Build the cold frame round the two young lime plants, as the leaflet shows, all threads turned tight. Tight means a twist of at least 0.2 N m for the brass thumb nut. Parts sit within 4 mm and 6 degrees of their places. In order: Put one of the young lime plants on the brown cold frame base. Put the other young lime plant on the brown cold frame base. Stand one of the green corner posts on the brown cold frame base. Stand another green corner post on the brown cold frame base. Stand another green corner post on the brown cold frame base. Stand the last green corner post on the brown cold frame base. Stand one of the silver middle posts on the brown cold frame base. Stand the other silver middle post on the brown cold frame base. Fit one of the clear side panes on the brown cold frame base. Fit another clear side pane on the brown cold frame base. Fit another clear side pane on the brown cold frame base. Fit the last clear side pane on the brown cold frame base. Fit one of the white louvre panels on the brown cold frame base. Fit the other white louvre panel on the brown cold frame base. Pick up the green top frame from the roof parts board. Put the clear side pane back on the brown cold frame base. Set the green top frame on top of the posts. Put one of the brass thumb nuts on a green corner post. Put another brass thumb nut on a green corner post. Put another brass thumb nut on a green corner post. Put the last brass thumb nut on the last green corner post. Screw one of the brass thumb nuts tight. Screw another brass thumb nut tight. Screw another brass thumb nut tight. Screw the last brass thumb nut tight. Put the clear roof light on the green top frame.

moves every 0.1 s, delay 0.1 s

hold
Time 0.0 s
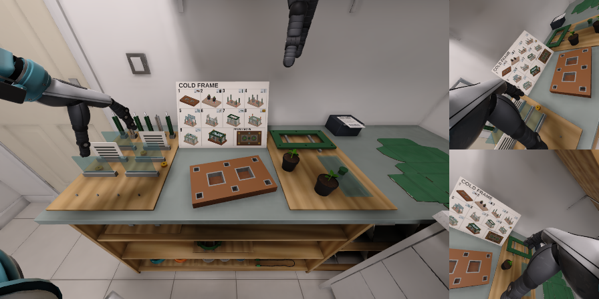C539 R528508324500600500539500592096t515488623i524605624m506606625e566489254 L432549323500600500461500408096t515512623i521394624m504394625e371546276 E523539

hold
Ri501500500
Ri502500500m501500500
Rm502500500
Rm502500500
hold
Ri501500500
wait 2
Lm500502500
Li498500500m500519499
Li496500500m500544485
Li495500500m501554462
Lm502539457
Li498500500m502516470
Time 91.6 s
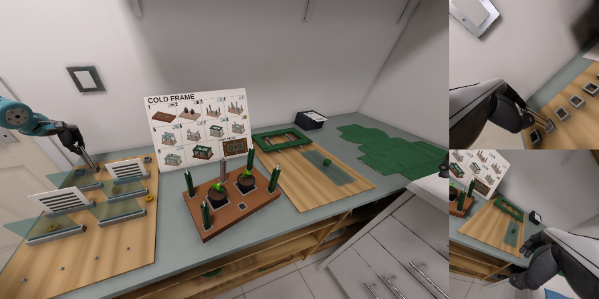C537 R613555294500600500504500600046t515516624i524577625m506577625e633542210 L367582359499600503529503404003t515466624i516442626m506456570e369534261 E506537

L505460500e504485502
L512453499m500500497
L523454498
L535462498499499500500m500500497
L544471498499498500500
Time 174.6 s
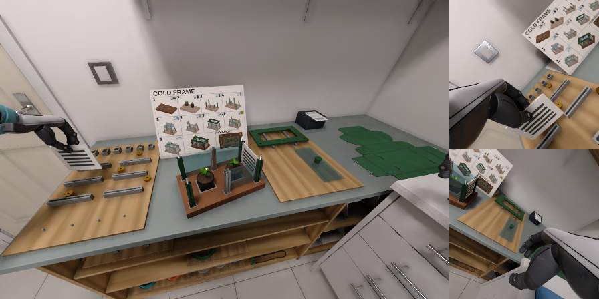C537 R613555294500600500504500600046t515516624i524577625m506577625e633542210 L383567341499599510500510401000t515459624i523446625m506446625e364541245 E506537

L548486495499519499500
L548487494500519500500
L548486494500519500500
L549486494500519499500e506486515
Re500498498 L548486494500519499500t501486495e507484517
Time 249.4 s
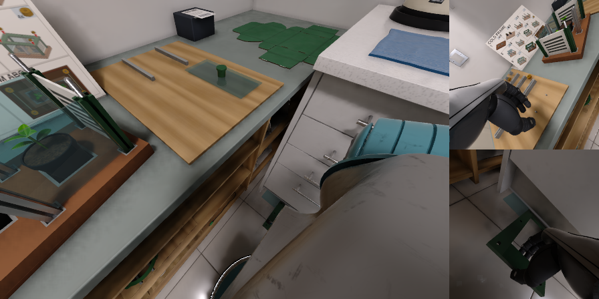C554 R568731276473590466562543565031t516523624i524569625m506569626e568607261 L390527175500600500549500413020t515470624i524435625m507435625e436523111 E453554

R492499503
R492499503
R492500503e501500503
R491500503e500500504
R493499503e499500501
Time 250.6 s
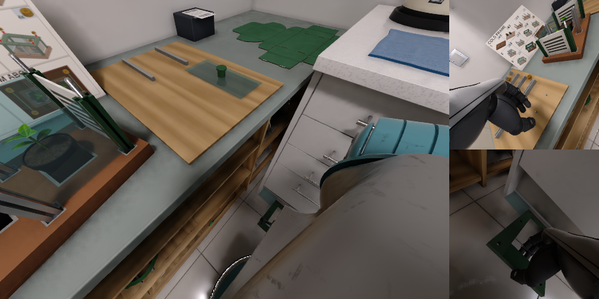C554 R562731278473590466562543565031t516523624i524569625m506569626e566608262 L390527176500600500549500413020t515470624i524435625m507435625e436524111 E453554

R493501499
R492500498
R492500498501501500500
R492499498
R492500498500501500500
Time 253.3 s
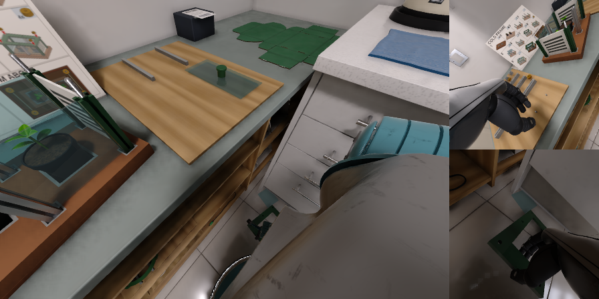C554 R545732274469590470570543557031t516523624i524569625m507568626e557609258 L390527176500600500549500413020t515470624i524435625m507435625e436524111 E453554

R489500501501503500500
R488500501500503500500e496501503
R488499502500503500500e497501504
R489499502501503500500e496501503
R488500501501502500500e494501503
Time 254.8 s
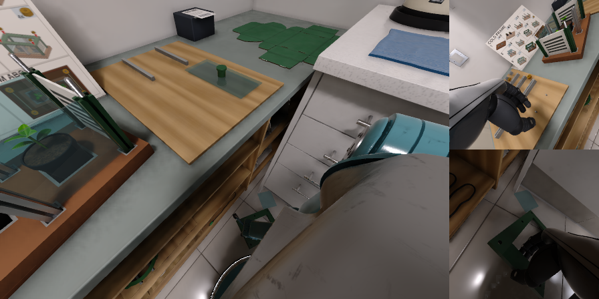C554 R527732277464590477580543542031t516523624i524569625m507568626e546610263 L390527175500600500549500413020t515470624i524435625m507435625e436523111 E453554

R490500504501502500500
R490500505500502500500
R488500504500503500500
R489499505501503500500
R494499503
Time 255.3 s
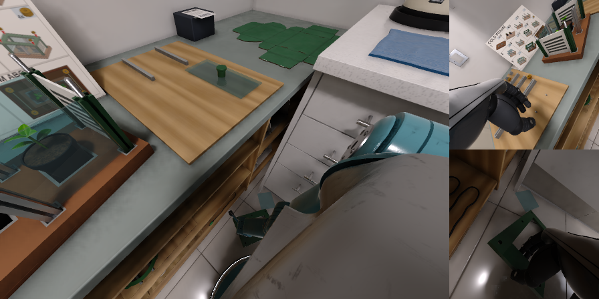C554 R522732279462590479582543537031t516523624i524569625m507568625e540610268 L390527176500600500549500413020t515470624i524435625m507435625e436523111 E453554

R498500501
hold
hold
hold
R501499496
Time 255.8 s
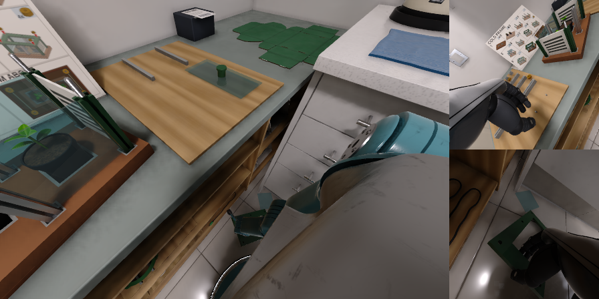C554 R520732280462590480583543535031t516523624i524569625m507568625e538610269 L390527176500600500549500413020t515470624i524435625m507435625e436523111 E453554

R502498491e513501492
R503497488501498500500e516501491
R504496488500497500500e517501490
R507492491499496500500e525500487
R511488494499494500500e533499486
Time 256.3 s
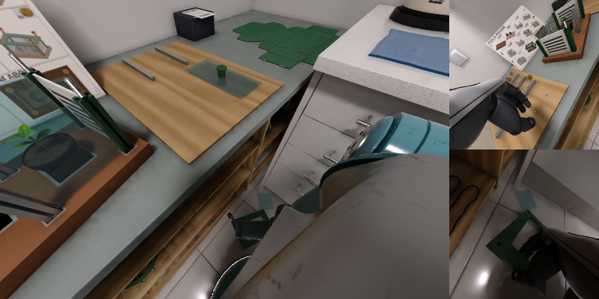C554 R520731276462590480583543536031t514523624i524569625m507569626e543610265 L390527176500600500549500413020t515470624i524435625m507435625e436523111 E453554

R516488495499493500500e535498488
R519490495499493501500
R523493496499492501500t505533488i497482494m498481492
R528494497500490502500t510532489
R534494500499488502500
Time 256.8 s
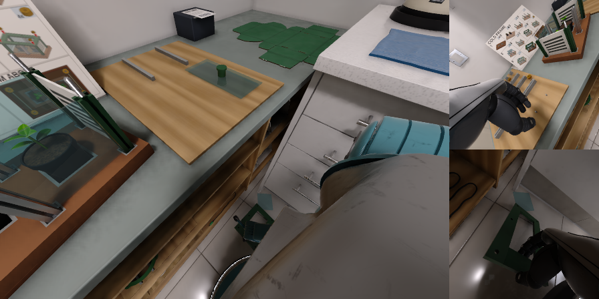C554 R529725272464589473577545544029t506525623i524567625m508571626e560609260 L390527175500600500549500413020t515470624i524435625m507435625e436523111 E453554

R539493502498487502500t511532489m499480492
R542493505498487503500
R544493507498486503500
R544493510498487502500
R541494511498488502500
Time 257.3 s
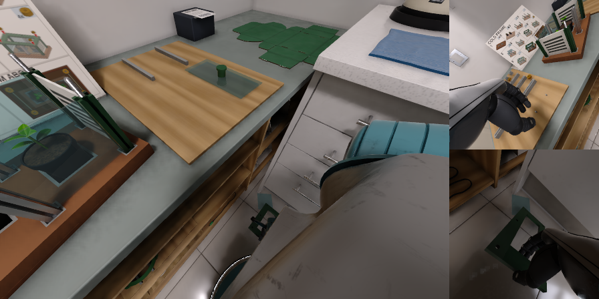C554 R547722273466587463565550558030t512523624i524568625m507570626e579603263 L390527175500600500549500413020t515470624i524435625m507435625e436523111 E453554

R535495511498490502500
R530495511498491501500t507534488
R523497510499493501500
R518500509499495501500
R513502507499497500500
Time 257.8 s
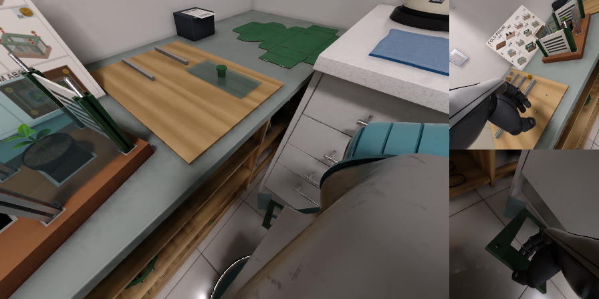C554 R566719278472584453550555567031t513523624i524568625m507569626e589597272 L390527175500600500549500413020t515470624i524435625m507435625e436523111 E453554

R509503507499498500500
R505502504
hold
hold
R503500501501502500500
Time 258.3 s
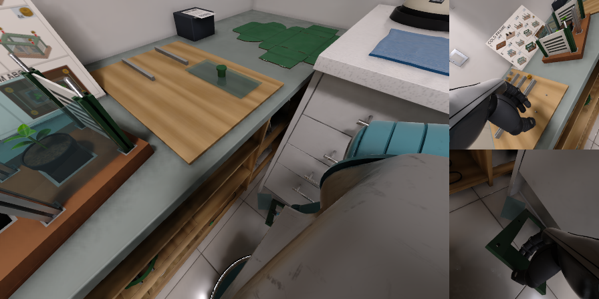C554 R571720281473582450547556568031t514523624i524568625m507569626e589597276 L390527175500600500549500413020t515470624i524435625m507435625e436523111 E453554

R505500502501503500500
R505500502500503500500
R503501503500502500500
R502503502
R500505501
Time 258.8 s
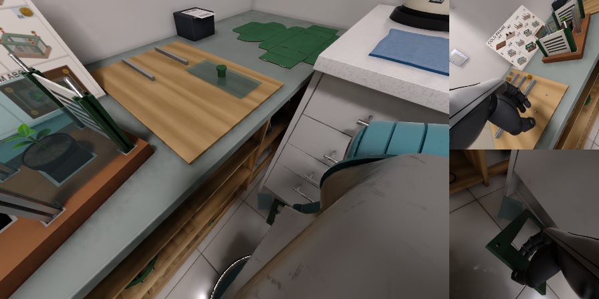C554 R573720282470582451549557566031t515523624i524568625m507569626e589597276 L390527175500600500549500413020t515470624i524435625m507435625e436523111 E453554

R500506500
R499506500
R499504500
R498502501
R496501501501499500500
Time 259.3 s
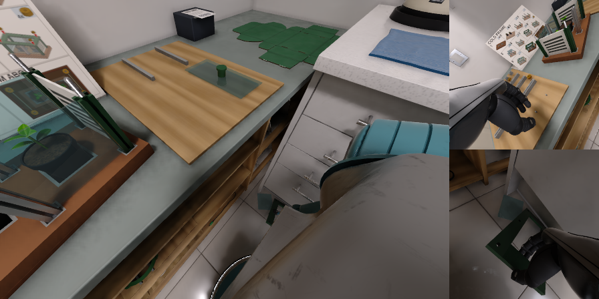C554 R573723282470582452549557566031t515523624i524568625m507569626e585599277 L390527175500600500549500413020t515470624i524435625m507435625e436523111 E453554

R496500500
R495500500501499501500
R495500500
R495500501501499500500
R496500501500499500500
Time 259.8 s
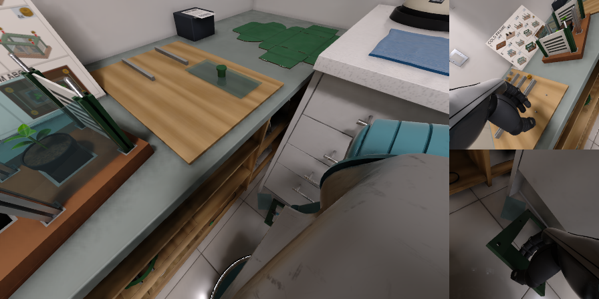C554 R571723282470582452548557567031t515523624i523569625m507569626e585600276 L390527175500600500549500413020t515470624i524435625m507435625e436523111 E453554

R497500501500498500500
R498500501
R498499500501498500500
R498499500
R498500500500498500500
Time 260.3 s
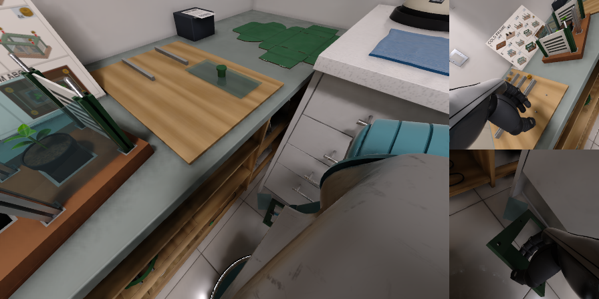C554 R569723282471583451546556569031t516523624i523569625m507569625e585600276 L390527175500600500549500413020t515470624i524435625m507435625e436523111 E453554

R498500500500497500500
R499500501500497500500
R499500500500497500500
R499500501501497500500
hold
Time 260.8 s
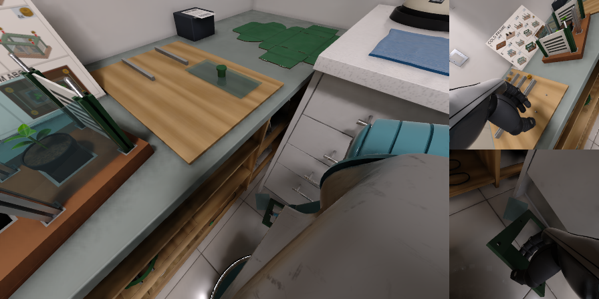C554 R568723282473582450542557571031t516523624i523569625m507568625e584600277 L390527175500600500549500413020t515470624i524435625m507435625e436523111 E453554

R500500500500498500500
R500500500500499500500
hold
hold
R497500500
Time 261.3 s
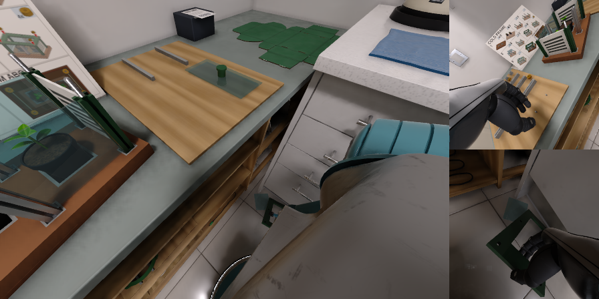C554 R568723282474583450541556572031t516523624i523569625m507568625e584600277 L390527175500600500549500413020t515470624i524435625m507435625e436523111 E453554

R495500500
R494500501
R496499501
hold
hold
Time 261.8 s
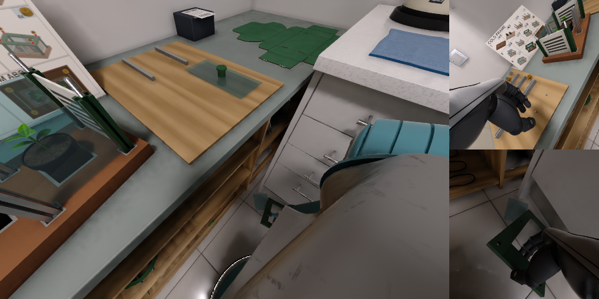C554 R566723282474583450541556572031t516523624i523569625m507568625e584600276 L390527175500600500549500413020t515470624i524435625m507435625e436523111 E453554

R503495500500500499500
R503490499500501499500
R496489494501502499500
R486493487502504498500
R476497482503507498500e496504477
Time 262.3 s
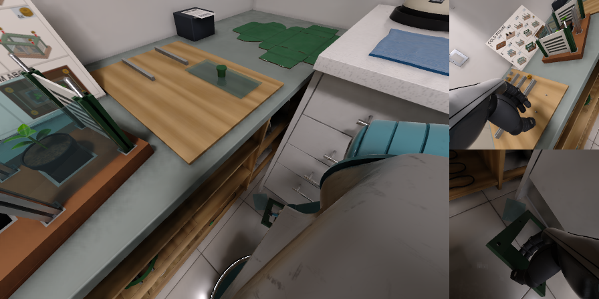C554 R566720281474583450542556571031t516523624i523569625m507568625e588598275 L390527175500600500549500413020t515470624i524435625m507435625e436523111 E453554

R470500482503509497500
R467502484503511497500
R466504487503512498500
R464504490503513498500
R462504493502515498500
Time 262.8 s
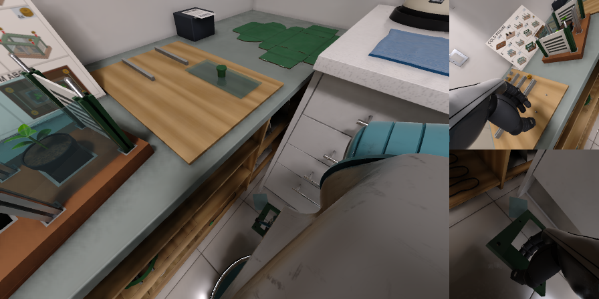C554 R552720274471586457555551566031t516523624i523569625m507568625e581602263 L390527176500600500549500413020t515470624i524435625m507435625e436524111 E453554

R461504497502516498500
R462505499502516497500t502534488
R464504501502515497500
R468503501502513498500
R474503501501511498500
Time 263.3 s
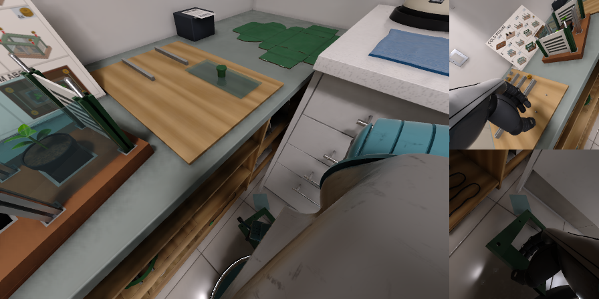C554 R532723272464588469573547550031t515523624i523569625m507569625e564608257 L390527176500600500549500413020t515470624i524435625m507435625e436523111 E453554

R479503500501509498500
R483505499501506498500e479504507
R487506498501504498500e481503510
R491508499501503498500e481502511
R494508498501502498500e481502509
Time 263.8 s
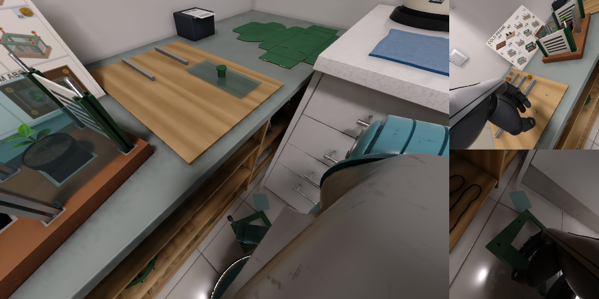C554 R520726272462590477582544538031t514523624i523568625m507569626e551610259 L390527175500600500549500413020t515470624i524435625m507435625e436523111 E453554

R497505499e487501506
hold
hold
hold
R504503501500501500500
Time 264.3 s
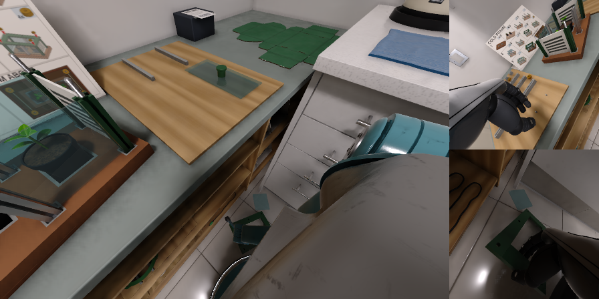C554 R518728272463590479583543536031t514523624i523568625m507569626e546610261 L390527176500600500549500413020t515470624i524435625m507435625e436524111 E453554

R508505502500501501500t505534488i498482494
R508505504500501501500
R505504504500501500500e499501509
R502502505e498501509
R501501506501501500500
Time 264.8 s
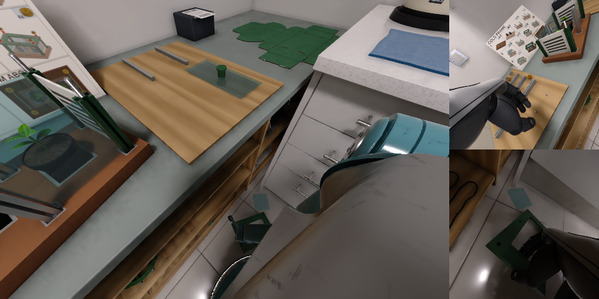C554 R520730273461590479583544535031t515523624i524569625m507569625e545610264 L390527176500600500549500413020t515470624i524435625m507435625e436524111 E453554

R498500507
R497500507
R496500507
R497500506501500500500
R497499506
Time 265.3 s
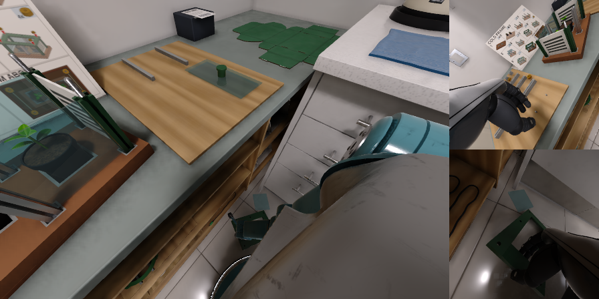C554 R520730276461590480583544534031t516523624i524569625m507568625e544610267 L390527175500600500549500413020t515470624i524435625m507435625e436523111 E453554

R497499506501500500500
R497500506501500500500
R497500505501500500500
R498499505501500500500
R499499504t501534487
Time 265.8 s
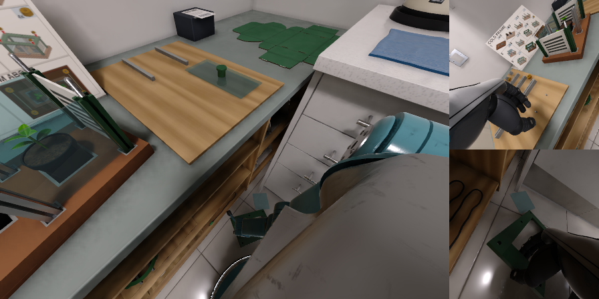C554 R518730279460590482583544535031t517523625i524569625m507568625e542610268 L390527175500600500549500413020t515470624i524435625m507435625e436523111 E453554

R500500503501500500500
R500500503
R501500503
R502499503
R502499502
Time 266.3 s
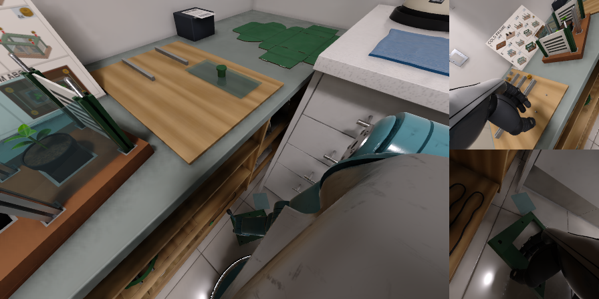C554 R518730281459590483583544535031t517523624i523569625m507568625e542610269 L390527175500600500549500413020t515470624i524435625m507435625e436523111 E453554

R503500502500500499500t499534488
R504500502
R504500502501500500500
R504500501
R504500501
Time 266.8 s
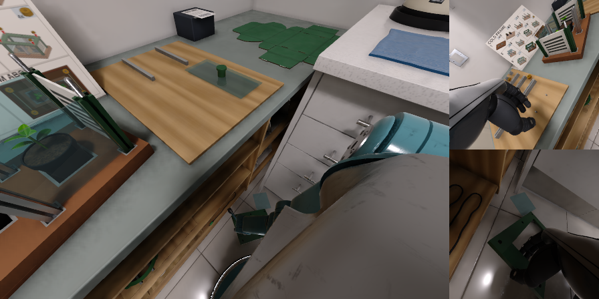C554 R519730282460590483583544534031t517523624i523569625m507568625e544610269 L390527175500600500549500413020t515470624i524435625m507435625e436523111 E453554

R505499501
R505499501500500500500
R506500500
R506500500t498534488i499482494
hold
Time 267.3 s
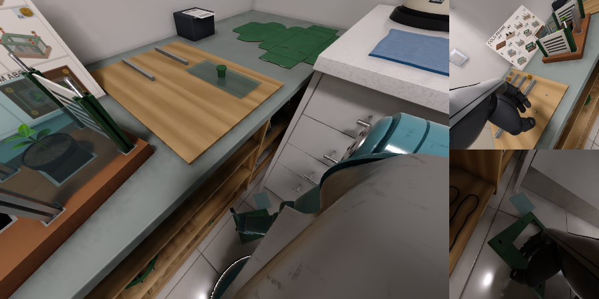C554 R521730282459590483583544534031t517523624i523569625m507568625e546610268 L390527175500600500549500413020t515470624i524435625m507435625e436523111 E453554

hold
hold
hold
hold
R501500499501498500500
R502501498501496500500
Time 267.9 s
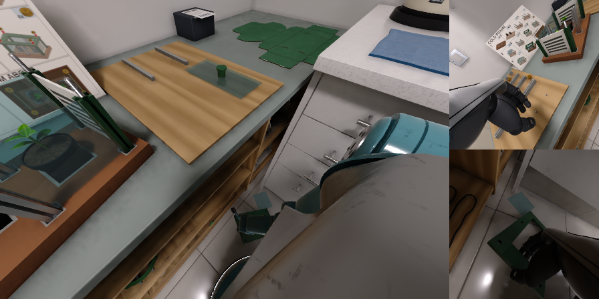C554 R523730282459590483583544533031t517523624i524569625m507568625e547610268 L390527175500600500549500413020t515470624i524435625m507435625e436523111 E453554

R502501498501495500500
R501501499501496500500t497534488
R501501499501497500500
R501500500501497500500
R500499500
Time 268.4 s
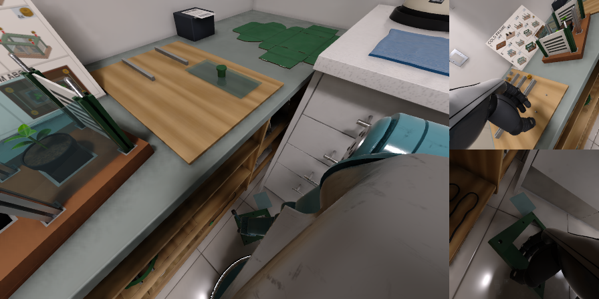C554 R524731281459590482581544538031t517523624i524569625m507568625e547610268 L390527175500600500549500413020t515470624i524435625m507435625e436523111 E453554

hold
R499498501501499499500
R499497501
R499496500
R500496500
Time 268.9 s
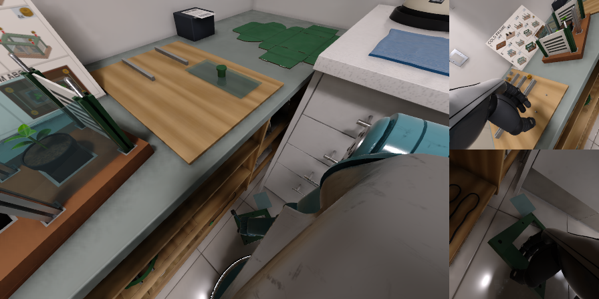C554 R523730281460590482581544539031t517523624i524569625m507568625e548610267 L390527175500600500549500413020t515470624i524435625m507435625e436523111 E453554

R500497500501499499500
R500497501t495534488
R499497500
R500497500502498499500
R499497500
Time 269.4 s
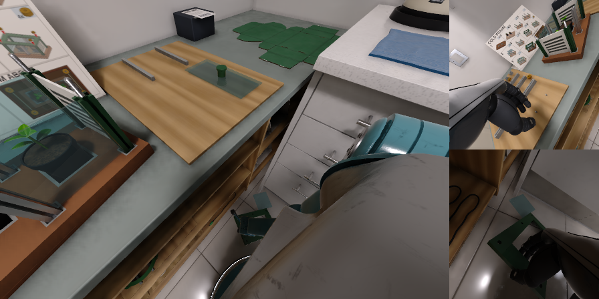C554 R523728281461590482582543539031t517523624i524569625m507568625e551610266 L390527175500600500549500413020t515470624i524435625m507435625e436523111 E453554

R500497499
R500497500501499499500
R500497500
R500497500501498499500
R500497499
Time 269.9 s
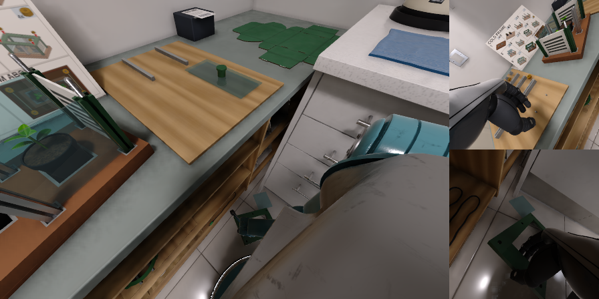C554 R523727281462591482582542539031t516523624i524569625m507568625e553610265 L390527175500600500549500413020t515470624i524435625m507435625e436523111 E453554

R500498499501498499500
R500498500
R500498500
hold
hold
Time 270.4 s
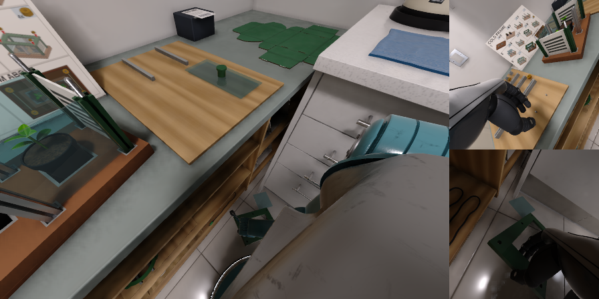C554 R523726280463591482582541540031t516523624i524569625m507568625e554610264 L390527175500600500549500413020t515470624i524435625m507435625e436523111 E453554

hold
R501499499501498500500
R503497496501497500500
R504497495502496500500
R504497496502496499500
R503497496502496499500
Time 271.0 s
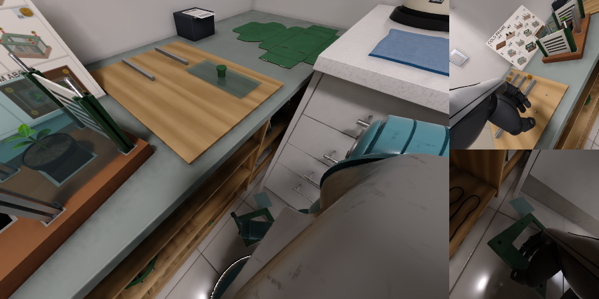C554 R525725278463591482580541543031t516523624i524569625m507568625e556610263 L390527175500600500549500413020t515470624i524435625m507435625e436523111 E453554

R503497495502495500500
R504498495502495500500
R505498496502495500500
R505498496502495500500
R505497495501495499500
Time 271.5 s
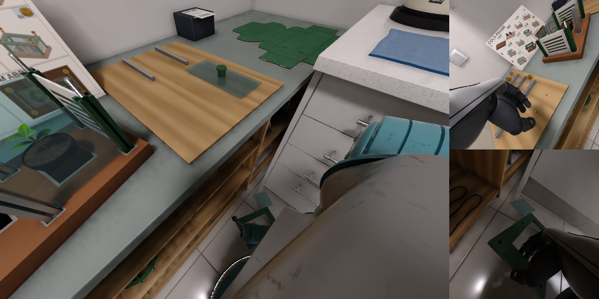C554 R527724276464592481578540549031t516523624i524569625m507568625e559609261 L390527175500600500549500413020t515470624i524435625m507435625e436523111 E453554

R505497495501495499500
R505497496501495500500
R506498495501495500500
R506498495501494500500
R506497495501494500500t495534488i498482495
